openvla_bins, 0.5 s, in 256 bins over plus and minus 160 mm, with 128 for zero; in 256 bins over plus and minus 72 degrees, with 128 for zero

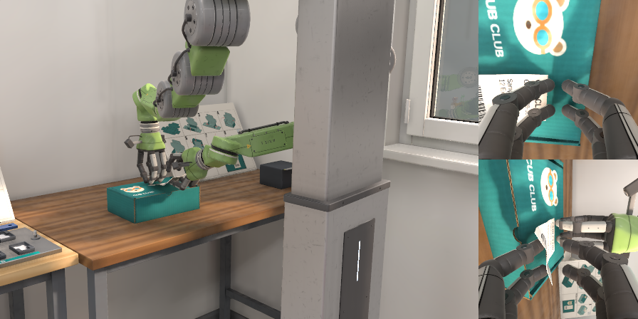R -192 41 1687, -61 26 75, -27 -96 12, 22, tips 18 -24 146, 18 13 145, -18 13 145, -18 -21 145. L -272 60 1772, 4 98 18, -67 -11 73, 8, tips 18 11 146, 18 -12 147, -18 -11 146, -18 13 147. Base. Camera 1324, 2 -98 -21

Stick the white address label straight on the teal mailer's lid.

151 118 124 128 128 128 43 128 129 128 128 129 129 128 128 128 128 128 128 128 128 128 128 128 128 38 128 128 128 128 128 128 128 128 128 128 127 127 128 128 128
